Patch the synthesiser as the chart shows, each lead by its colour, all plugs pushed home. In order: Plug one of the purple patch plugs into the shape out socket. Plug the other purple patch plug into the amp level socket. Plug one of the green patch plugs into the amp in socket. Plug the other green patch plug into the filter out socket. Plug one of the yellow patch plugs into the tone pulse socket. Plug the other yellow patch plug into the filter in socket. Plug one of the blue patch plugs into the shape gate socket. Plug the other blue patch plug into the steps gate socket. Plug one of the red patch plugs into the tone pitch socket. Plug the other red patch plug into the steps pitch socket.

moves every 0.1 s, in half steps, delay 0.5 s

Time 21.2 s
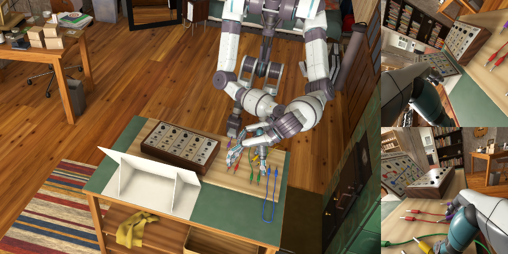C541 R589805563474575439408500539049t521511653i521605655m508554593e565775677 L572762491482587453593500464119t521514652i530370654m506370654e670730591

R498494502t500504497i500497496e489496498
R497490505t501508490i501493491e483494495
R495490507t502511483i502492486e490500502
R493494509t502508484i503492485e500508514
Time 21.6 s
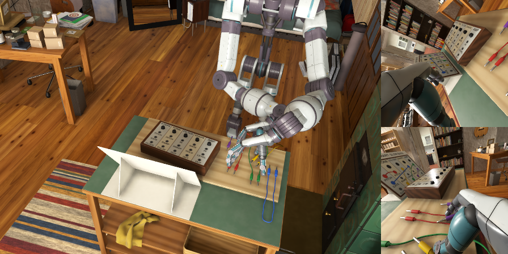C541 R589805563474575439408500539049t521511653i521605655m508554593e565775677 L572761491482587453593500464119t521514652i530370654m506370654e670730591

R494496511t501507490i502492490e505512519
R494496511t501508496i502491495e508512521
R494500511t500509499i501490499e508512523
R492500512498500502500t500507500i501495500e508512523
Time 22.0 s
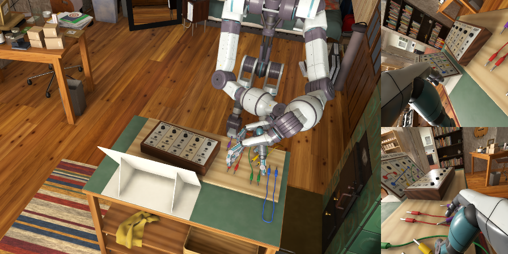C541 R588803564474574438408500539038t522518647i522598648m508554593e563774677 L572761491482587453593500464119t521514652i530370654m506370654e670730591

R492500512t500505500i500496500e508512523
R492502513t500500499i500498500e508512523
R492502512t500500499e510512523
R492502512t500501500e508510521
